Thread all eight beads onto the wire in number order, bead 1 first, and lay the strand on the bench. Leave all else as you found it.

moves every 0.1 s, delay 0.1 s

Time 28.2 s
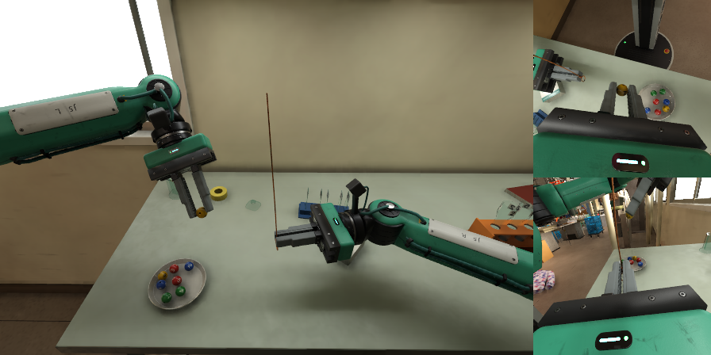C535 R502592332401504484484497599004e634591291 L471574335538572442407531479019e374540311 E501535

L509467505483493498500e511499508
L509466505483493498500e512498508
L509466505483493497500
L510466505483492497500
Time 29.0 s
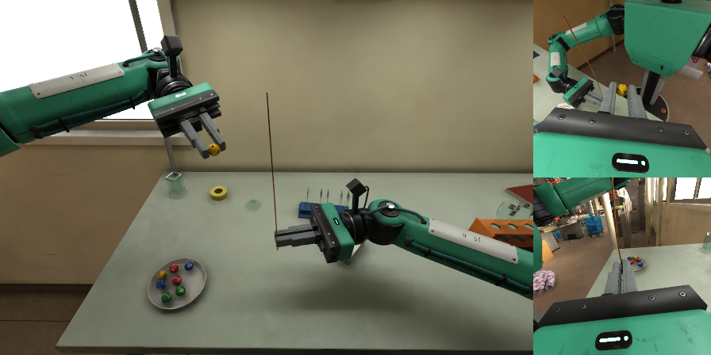C535 R502591332401504484484497599004e634590291 L479545340557533424418517446019e381538316 E501535

L509466507483493497500
L509467506483493497500e505499503
L511469506483492497500
L513471504483492498500
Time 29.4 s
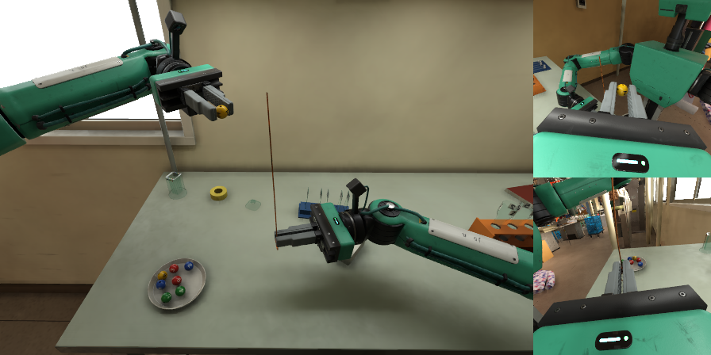C535 R502591332401504484484497599004e634590291 L484528344567508426426503433019e383538317 E501535

L515474503483493498500
L519479501483493497500
L523484499484493497500e501505502
L523489497485493497500e501504502
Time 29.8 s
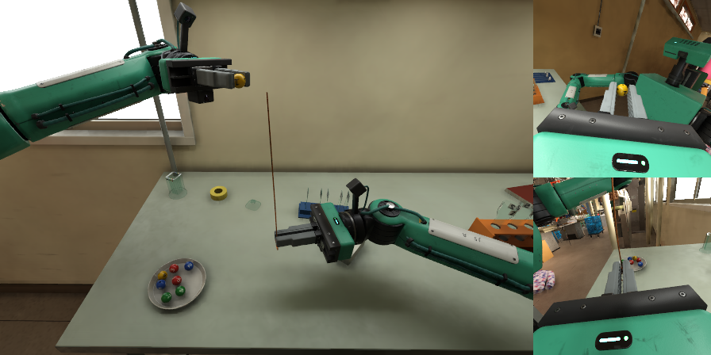C535 R502591332401504484484497599004e634590291 L491520345573490433432489428019e383539318 E501535

L521494495487494498500
L516498496491496499500
L510498497495497499500
hold
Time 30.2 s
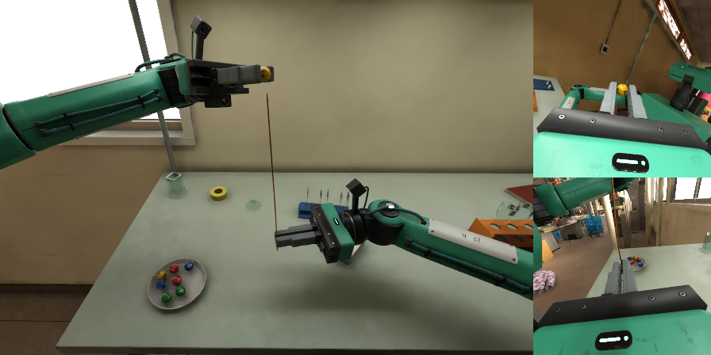C535 R502592332401504484484497599004e634591291 L499518344577477441437478426019e383541318 E501535

L500499498
hold
hold
L499501497503500501500
L499503495506500501500
